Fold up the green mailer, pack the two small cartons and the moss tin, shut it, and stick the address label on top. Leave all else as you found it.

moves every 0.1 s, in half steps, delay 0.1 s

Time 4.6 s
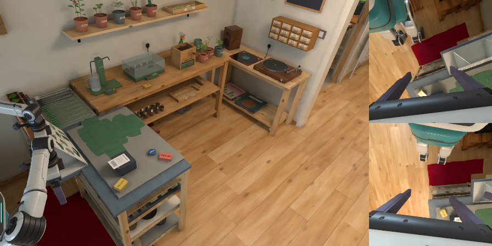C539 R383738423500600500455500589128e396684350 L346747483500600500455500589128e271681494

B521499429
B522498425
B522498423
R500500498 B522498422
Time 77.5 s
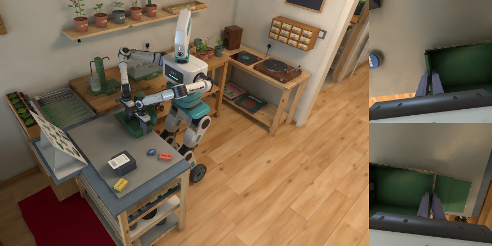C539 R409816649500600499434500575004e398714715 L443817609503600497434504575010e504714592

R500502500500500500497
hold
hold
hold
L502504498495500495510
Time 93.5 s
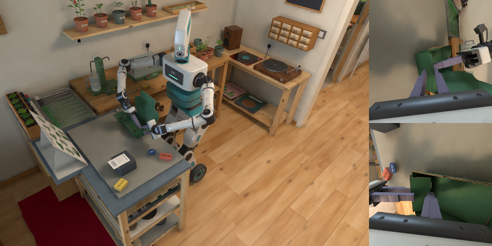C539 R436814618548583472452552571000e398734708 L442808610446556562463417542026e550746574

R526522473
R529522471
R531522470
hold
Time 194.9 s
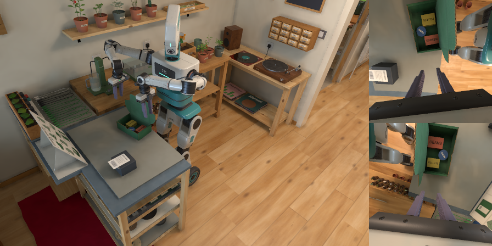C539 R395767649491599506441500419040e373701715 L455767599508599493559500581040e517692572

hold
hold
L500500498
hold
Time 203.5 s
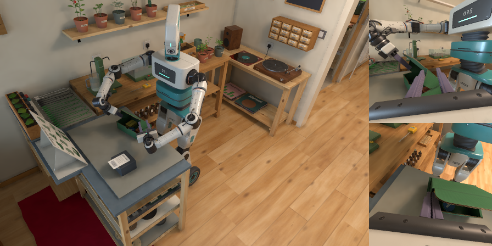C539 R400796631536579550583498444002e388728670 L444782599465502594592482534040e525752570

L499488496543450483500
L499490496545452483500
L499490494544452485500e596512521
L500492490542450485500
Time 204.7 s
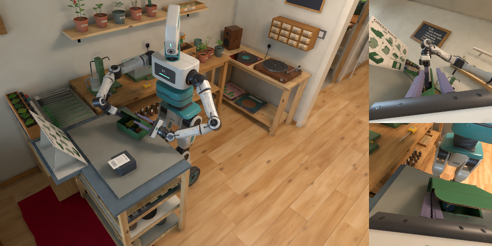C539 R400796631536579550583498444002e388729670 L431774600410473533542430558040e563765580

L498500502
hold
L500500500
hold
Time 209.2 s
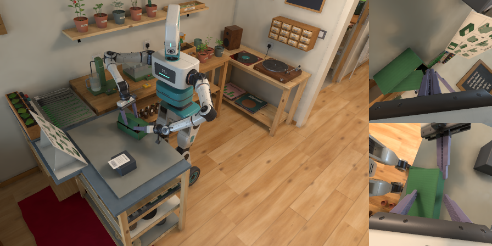C539 R421794615517598488441500419078e377711689 L429796598413532538451447431002e548731564

hold
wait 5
L500500502
hold
hold
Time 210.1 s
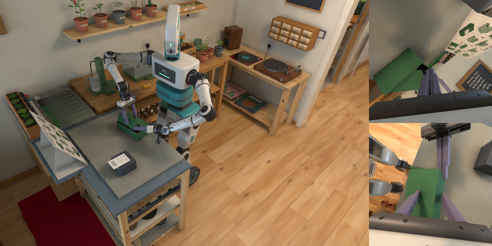C539 R421794615517598488441500419072e377711689 L429796598413532538451447431002e548731564

L498500502502500500512
hold
L500500502
hold
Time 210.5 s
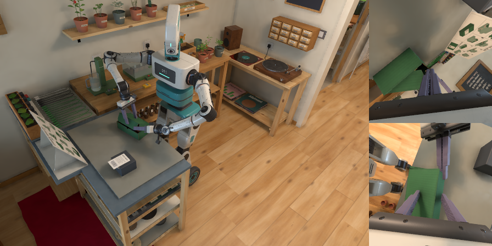C539 R421794615517598488441500419072e377711689 L429796599413531538451447431005e548731564

hold
hold
L509496496
L526488483
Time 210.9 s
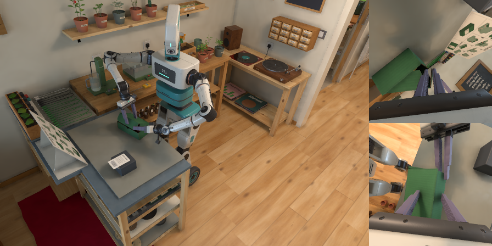C539 R421794615517598488441500419072e377711689 L429796598413531538451447431014e548731564

L552478477496504499486
L576474480488510499500
L578484501477518501500e563466512
L560502527467526501500e545484512
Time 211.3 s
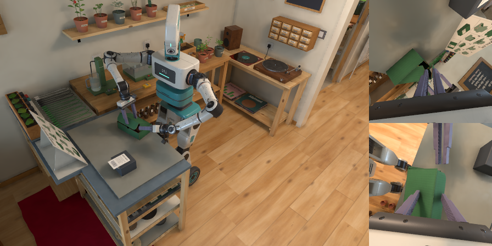C539 R421793615516598488441500419072e377711689 L442792595415534540448443437014e556723565

R502502502500500498500 L545512545459532501500e523486507
L540516550456534503500e511484505
L540516550456534503500e505480503
L541516548457534501500e502476502
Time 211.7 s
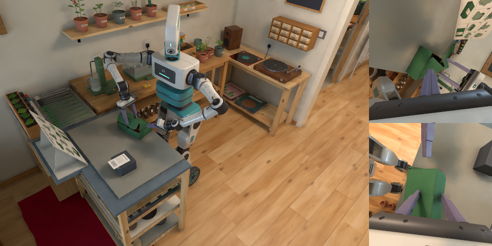C539 R421794615517598487441500419072e377711689 L453795606426548547437426476000e564719567

L537514545457532501500e494468501
L534514542461530500500e490464498
R500502500 L533512538465528501500e486468499
L528512533469524501500e488478499
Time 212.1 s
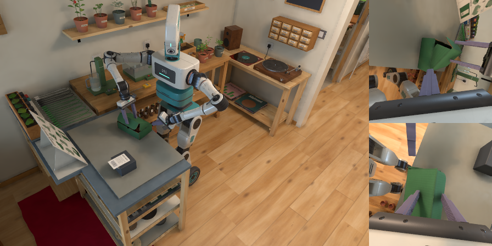C539 R421794615517598487441500419072e377711689 L460797614435561546436424510000e563714567

L523510527473520500500e492492500
L521510527475520501500e492494498
L509512526480516500500e479498493
L485518531488510499500e458520487
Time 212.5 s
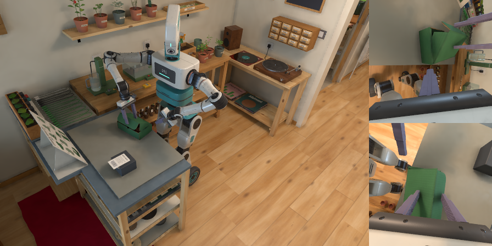C539 R421794615517598488441500419072e377711689 L465800621442569542440428535000e561710567

L468522536492506500500e452546483
L462524535494504501500
L449528538
L432534547
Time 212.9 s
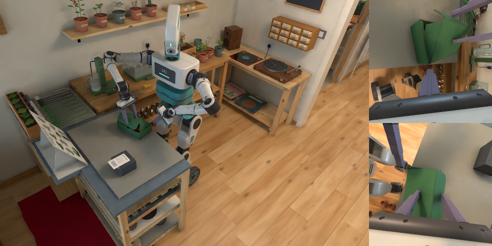C539 R421794615517598488441500419072e377711689 L458805629444572541441431542000e552718564

L431530542
L445520525
L459512507
L466508495e469500501
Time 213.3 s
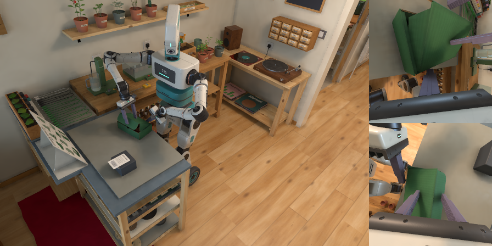C539 R421794615517598488441500419072e377711689 L444810636444572541441431542000e536732563

L477504493e480492500
Le494498501
hold
hold
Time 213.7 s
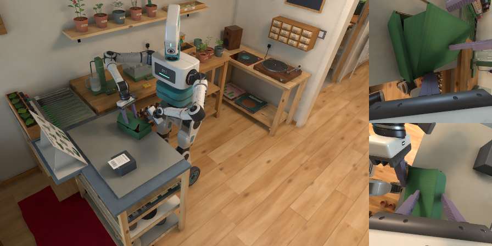C539 R421794615517598487441500419072e377711689 L441811636444572541441431542000e531733564

hold
hold
R508500510
R514502519
R515506524
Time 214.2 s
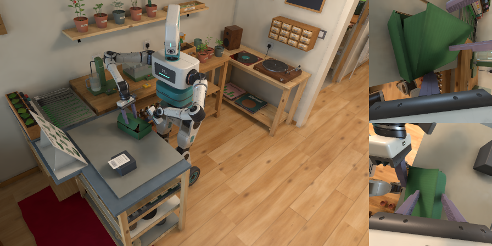C539 R422794615517598487441499419072e377711689 L441811636444572541441430542000e531733564

R514510519
R508518510
R503526503
R500528498
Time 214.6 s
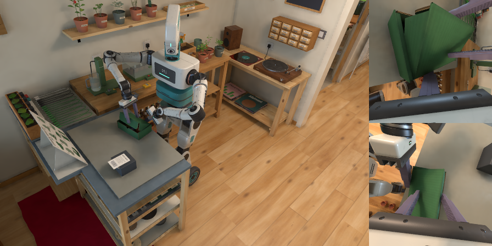C539 R423795619516598487441499419072e376711691 L441811636444572541441430542000e531732564

R497528495500500500504
R495530493495500505500
R494530490487500512511
R494530490478500516500
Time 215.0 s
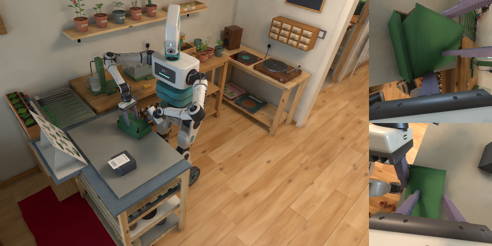C539 R422799617516598486441498419074e377714690 L441811636444572541441430542000e531732564

R494522490474500517500e495496513
R495510493481500512500e498490508
hold
hold
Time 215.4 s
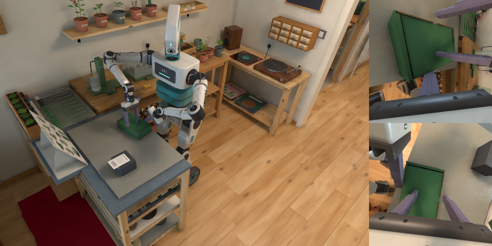C539 R422802616506596473442481421084e376712692 L441811636444572541442431542000e531732564

hold
hold
R495472493 L513488487
R490436498496500501466 L532474476e542464493
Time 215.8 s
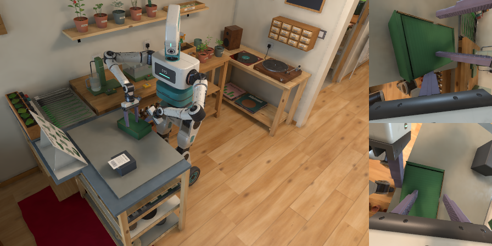C539 R422802616506596473442482420084e376712691 L441811636444572541442431542000e531732564

R474428523499500496500 L553460471e563442493
R452444549503500488500 L567452466
R442454561504500482500 L568450462
R441456563506500481500 L568446462500500500540e622482525
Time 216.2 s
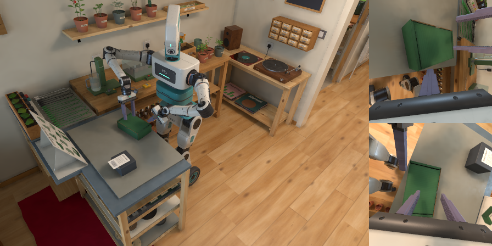C539 R416789621510596473441484421059e373707703 L451803629443572540442430542000e545721563

R442456561508500483500 L564428461e639500537
R444456557507498485500 L560414460500502498500e623492545
R452464549505498487500 L546420467
R463474537505500489500 L535438479
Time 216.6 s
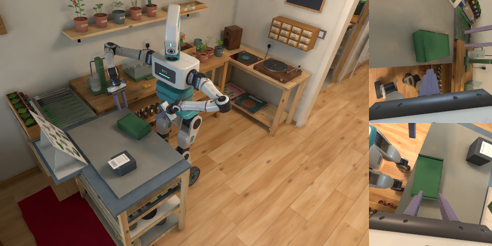C539 R403779635523595478440495420050e371709723 L465787619443572540441430542008e572717571

R480484518 L521466488
R495496505 L507490495
hold
hold
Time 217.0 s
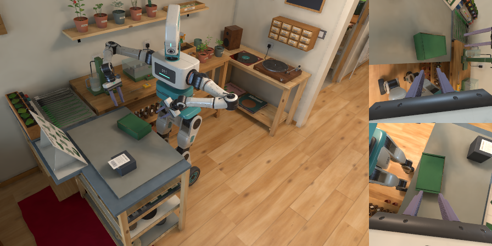C539 R398776640528594479440500420050e371710728 L470778617443572540441431542040e581718576

R500500500 B499500501
B495500511
B489500528
B483499544
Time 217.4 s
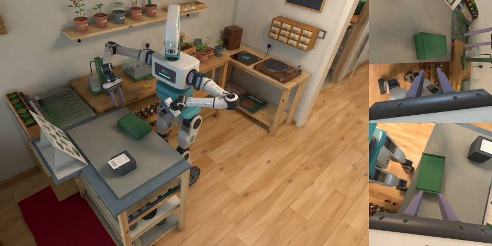C539 R399776639528594480441500419050e371709727 L471779617443572540441431541040e583718577

L504500501 B480499550
R502500500 B481499545
L500500500 B487500531
B495500514
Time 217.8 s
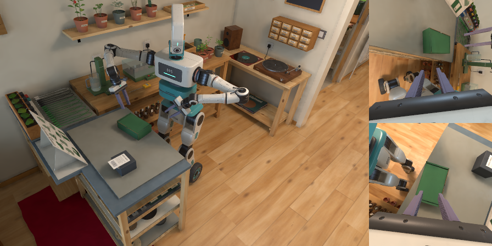C539 R412776632530594484453500412050e372709715 L487779620438572531436431533040e603718596

R496502499 B500500509
L496500499 B502500517
L500500500 B502500531
R502498498 B502500544
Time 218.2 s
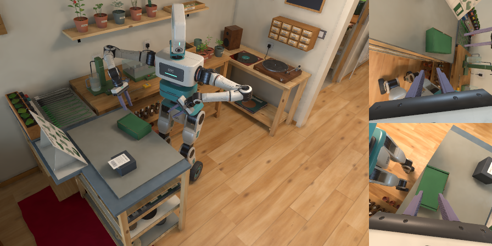C539 R416776628531594485458500409050e372709710 L491779620437572528434431529040e608718602

B503500554
R500500498 B503500562
B503500568
R502500500 L502500500 B503500572
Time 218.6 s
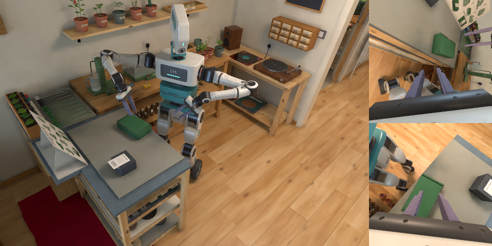C539 R430776611533594491475500403050e372709679 L506779617433572516430431517040e626718625

R502500500 B504500574
B504501573
B503501571
B503500566
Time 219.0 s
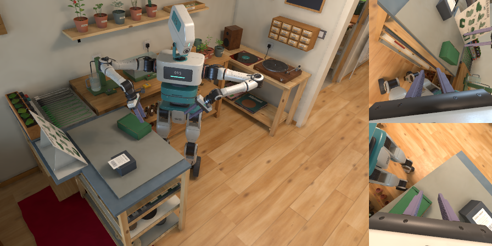C539 R448776596534594498495500400050e377709655 L521779617431572502428431502040e636718645

B503500559
B503500550
B502500539
B501500527
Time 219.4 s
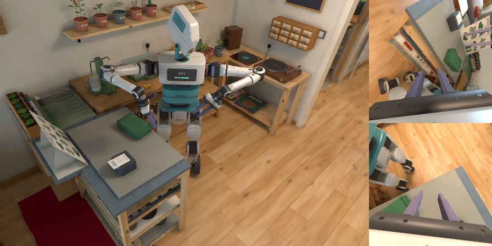C539 R467776586534594505513500401050e387709630 L535779620431572489429431489040e643718669

R498500502 L498500500 B500500515
R496500501
L498500500
hold
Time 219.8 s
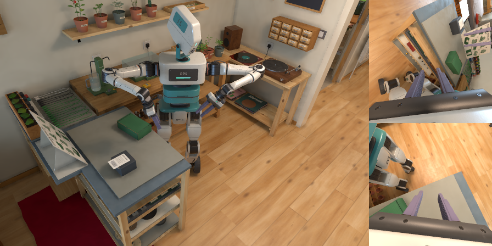C539 R473776584533594506519500402050e390709624 L539779621432572486429431485040e644718676

hold
hold
R496502489507514495493
R493504476512530490500
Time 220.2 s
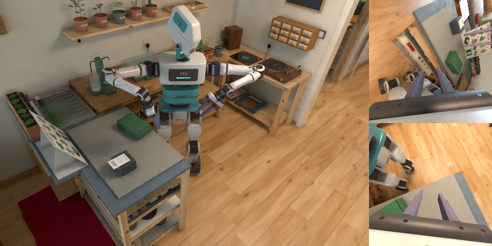C539 R473776583534594506517500402050e390709624 L539779621432572486429431485040e644718676

R488504463519544486500
R484506453524556483500
R477508448525562481500
R469508444525562481500
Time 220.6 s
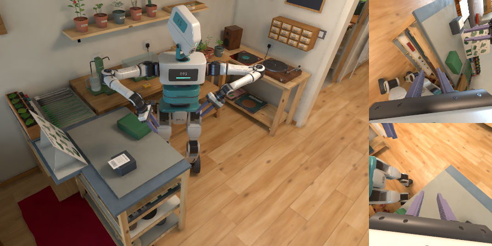C539 R470777574547588506482517403043e388713625 L539779621432572486429431485040e644718676

R462508440525560481500
R458508440525560481500e489510514
R450510438524562483500
R442512438524562483500
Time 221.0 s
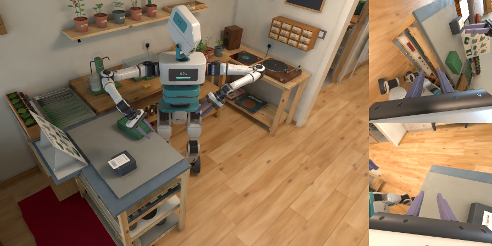C539 R461779561560580498445540427043e385716628 L539779621432572486429431485040e644718676

R436514439525562481500
R427514439523562480500
R417514441522562482500
R408516443522562482500
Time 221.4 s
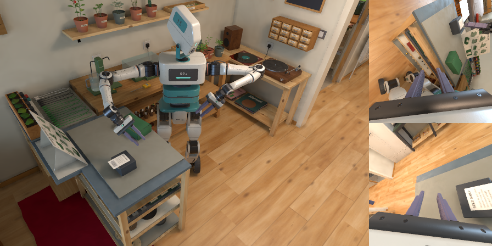C539 R446782547567572482426560469043e383720631 L539779621432572486429431485040e644718676

R401516448520564482500
R394518452518564482500
R384518458516562481500e488506518
R379516463516562481500e491504514
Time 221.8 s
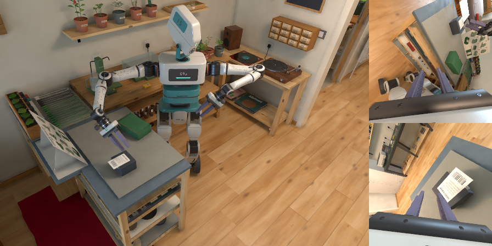C539 R423786536563567461432572515043e381723635 L539779621432572486429431485040e644718676

R374514468514560481500e492506519
R382520476512554484500
R427540488506534491500
R476560497
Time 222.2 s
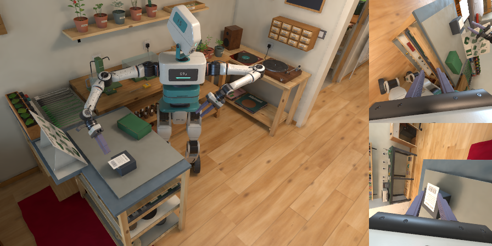C539 R398790530552564444456577547043e379724638 L539779621432572486429431485040e644718676

R500558498
R502544498
R502524500
R500506500500500500500
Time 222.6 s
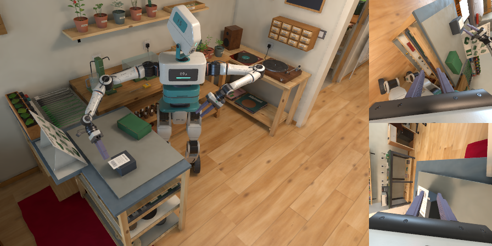C539 R397801529551564443457577548043e381729635 L539779621432572486429431485040e644718676

hold
hold
R502500500
hold
hold
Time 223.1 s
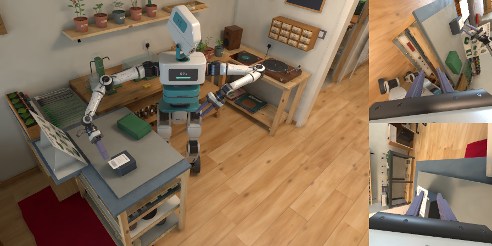C539 R397801530551564443457577548043e381730635 L539779621432572486429431485040e644718676

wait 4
R500500502
hold
hold
hold
R512502484
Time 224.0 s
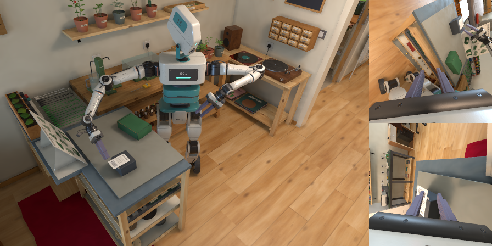C539 R397801530551564443457577548043e381730635 L539779621432572486429431485040e644718676

R525504469
R533504462
R528500465
R517500479
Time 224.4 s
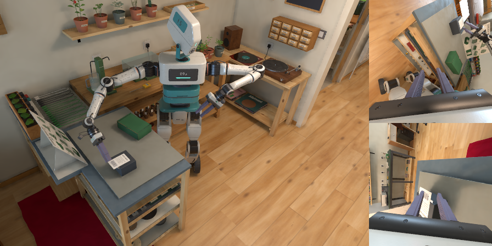C539 R401802524551564443457577548043e384731631 L539779621432572486429431485040e644718676

R506500493
hold
R500500500500500500460
R500500500500500500460
R500500500500500500460
hold
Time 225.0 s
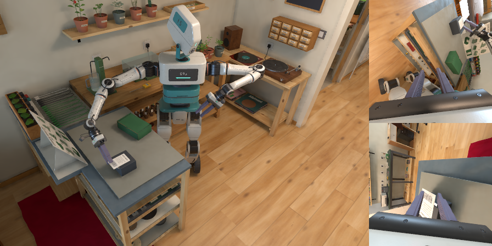C539 R404802522551564443457577548043e386731628 L539779621432572486429431485040e644718676

hold
R503496497498500498477
hold
hold
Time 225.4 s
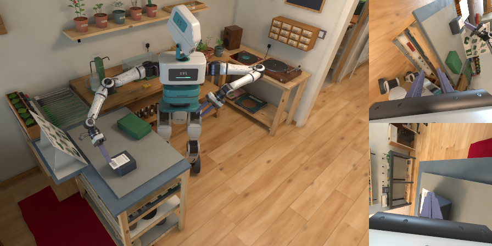C539 R403801522551564442458577548000e386731628 L539778622432572486429431485040e644718676

hold
hold
hold
hold
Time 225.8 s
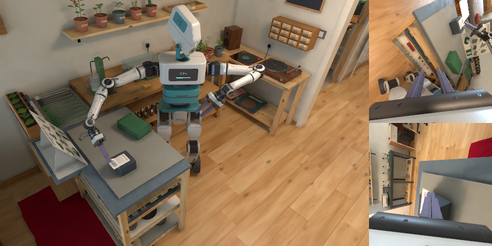C539 R403801522551564442458577548000e386731628 L539779622432572486429431485040e644718676

R504508499502500502500
hold
hold
hold
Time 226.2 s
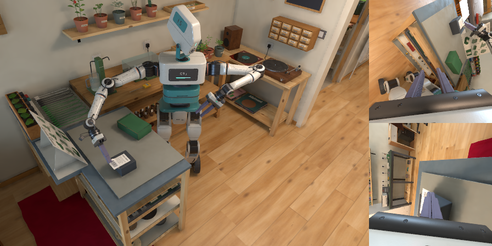C539 R403801522551564442457577548000e385731629 L539779622432572486429431485040e644718676

R502486500
R502462500
R502436500
R501422504
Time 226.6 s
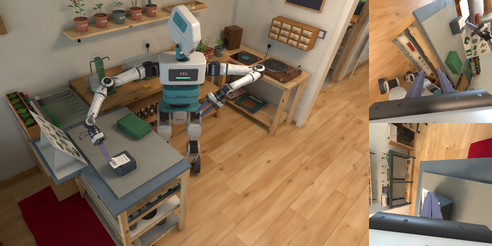C539 R404797522551565443457576548000e384729630 L539779621432572486429431485040e644718676

R509432543503496503500
R516446585505494503500
R523462611505494503500
R527476621507492506500
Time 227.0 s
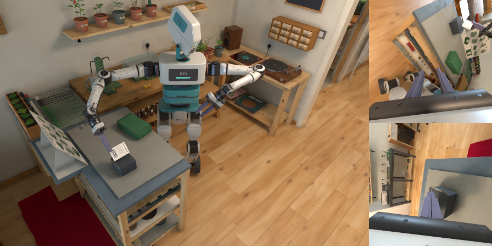C539 R405783531551566445455575549000e377721641 L539779621432572486429431485040e644718676

R528488623507490506500
R528492625507490506500
R527498627509490506500e492530603
R527504627509490506500e500536602
